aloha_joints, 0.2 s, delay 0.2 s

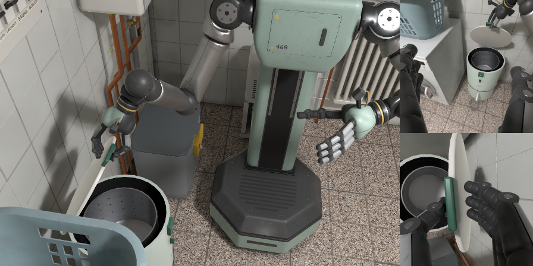R joints 16 18 25 120 -8 -107 63, 526 -532 941, 42 -43 -80, 0 -88 47, 21, tips 0 -32 146, 23 6 146, 0 6 146, -23 6 146. L joints 42 42 -18 125 -63 3 163, 513 31 1103, 31 -91 -28, -95 -30 -10, 126, tips 0 76 145, 23 -74 147, 0 -74 147, -23 -74 147. Torso joints 659. Camera 1249 -126 1811, -69 -12 -71, -17 99 0
[0.740, 0.737, -0.322, 2.190, -1.104, 0.045, 2.844, 1.00, 0.000, 0.076, 0.145, 0.023, -0.074, 0.147, 0.000, -0.074, 0.147, -0.023, -0.074, 0.147, 0.287, 0.317, 0.440, 2.087, -0.133, -1.874, 1.103, 0.16, 0.000, -0.032, 0.146, 0.023, 0.006, 0.146, 0.000, 0.006, 0.146, -0.023, 0.006, 0.146, 0.659]

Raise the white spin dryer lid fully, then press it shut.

[0.740, 0.737, -0.322, 2.190, -1.104, 0.044, 2.845, 1.00, 0.000, 0.076, 0.145, 0.023, -0.074, 0.147, 0.000, -0.074, 0.147, -0.023, -0.074, 0.147, 0.450, 0.372, 0.608, 1.913, -0.104, -1.870, 0.962, 0.05, 0.000, -0.020, 0.142, 0.023, 0.003, 0.144, 0.000, 0.003, 0.144, -0.023, 0.003, 0.144, 0.659]
